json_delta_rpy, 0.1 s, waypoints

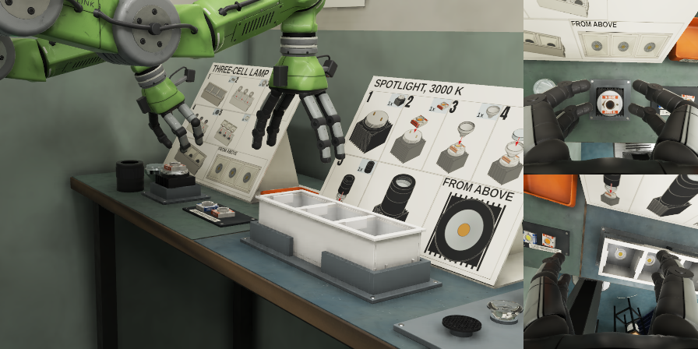R 502 -159 161, 4 3 -100, 17 -98 -3, 126, tips 18 -74 147, 18 74 147, -18 74 147, -18 -74 147. L 521 232 110, 45 -3 -89, -7 -100 -1, 55, tips 19 37 138, 18 -34 134, -18 -34 134, -18 34 134. Camera -249 -1058 346, 59 78 -20, 80 -60 1

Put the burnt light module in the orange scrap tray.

{"right": {"position": {"x": -0.9, "y": -0.1, "z": 0.3}, "rotation": {"roll": 0.1, "pitch": -0.1, "yaw": 0.0}}, "left": {"position": {"x": -0.5, "y": 1.4, "z": 0.2}, "rotation": {"roll": -0.2, "pitch": 0.1, "yaw": 0.0}, "thumb": {"thumb_x": 0.0, "thumb_y": -1.9, "thumb_z": -3.2}, "index": {"index_x": 0.0, "index_y": 0.1, "index_z": -0.6}, "middle": {"middle_x": 0.0, "middle_y": -0.1, "middle_z": -0.3}, "ring": {"ring_x": 0.0, "ring_y": 0.1, "ring_z": -0.3}}}
